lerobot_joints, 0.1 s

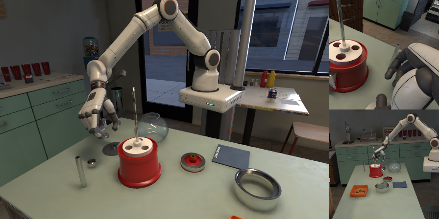R joints 22 42 91 45 59 -97, 691 -56 96, -13 38 -92, 91 40 4, 23, tips 23 35 155, 24 98 156, 9 62 105, -14 57 94, -31 56 84. Torso joints 589. Base. Camera 1019 505 450, -70 -61 -38, -65 76 -1
{"j1.pos": 22.1, "j2.pos": 42.0, "j3.pos": 91.1, "j4.pos": 45.3, "j5.pos": 58.6, "j6.pos": -96.7, "grip.pos": 17, "thumb_x.pos": 23.2, "thumb_y.pos": 35.2, "thumb_z.pos": 154.5, "index_x.pos": 23.7, "index_y.pos": 97.5, "index_z.pos": 156.2, "middle_x.pos": 8.8, "middle_y.pos": 61.5, "middle_z.pos": 105.4, "ring_x.pos": -13.9, "ring_y.pos": 56.6, "ring_z.pos": 93.8, "little_x.pos": -30.5, "little_y.pos": 55.9, "little_z.pos": 84.0, "t1.pos": 588.6, "forward.pos": 0.0, "left.pos": 0.0, "turn_left.pos": 0.0}

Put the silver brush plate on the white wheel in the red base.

{"j1.pos": 25.2, "j2.pos": 42.7, "j3.pos": 95.0, "j4.pos": 49.6, "j5.pos": 56.3, "j6.pos": -102.2, "grip.pos": 17, "thumb_x.pos": 23.3, "thumb_y.pos": 35.3, "thumb_z.pos": 154.6, "index_x.pos": 23.2, "index_y.pos": 97.6, "index_z.pos": 156.1, "middle_x.pos": 8.8, "middle_y.pos": 61.5, "middle_z.pos": 105.7, "ring_x.pos": -13.9, "ring_y.pos": 56.6, "ring_z.pos": 94.1, "little_x.pos": -30.3, "little_y.pos": 55.9, "little_z.pos": 84.1, "t1.pos": 588.6, "forward.pos": 0.0, "left.pos": 0.0, "turn_left.pos": 0.0}
